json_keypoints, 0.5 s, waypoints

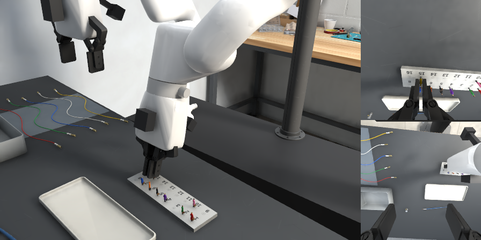R 452 -207 247, 0 0 -100, 0 100 0, 89. L 405 -64 45, 27 0 -96, -1 100 -1, 5. Camera 798 375 426, -66 -61 -43, -68 74 0
{"right": {"points": [451.9, -206.5, 366.6, 452.0, -261.0, 246.6, 451.9, -152.0, 246.6]}, "left": {"points": [372.5, -63.8, 160.1, 405.0, -51.6, 44.6, 405.3, -76.6, 44.7]}}

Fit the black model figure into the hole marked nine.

{"right": {"points": [452.0, -206.5, 366.6, 452.0, -261.0, 246.6, 451.9, -152.0, 246.6]}, "left": {"points": [373.1, -62.9, 167.8, 405.5, -43.2, 52.2, 406.0, -83.2, 52.4]}}
